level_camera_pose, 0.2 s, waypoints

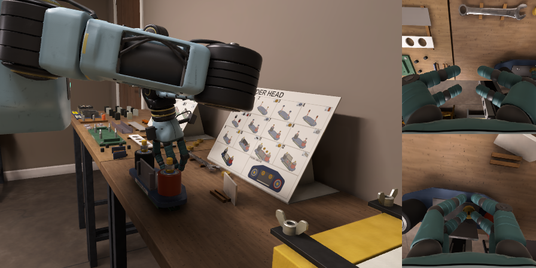R -67 260 777, 14 98 11, 59 1 -81, 7, tips 19 -11 131, 19 11 131, -19 11 130, -19 -11 131. L -149 129 1059, 0 100 -1, 48 -1 -88, 24, tips 19 20 109, 19 -20 109, -19 -19 109, -19 20 109. Base. Camera 334, 1 21 98, 100 -3 0
R483565444514598511559501419007t500500500i500500500m500500500r500500500 L463532515500600499548499412024t500500500i500500500m500500500r500500500 B500500500

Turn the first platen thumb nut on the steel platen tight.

R484566441515599500495500400007m500501502
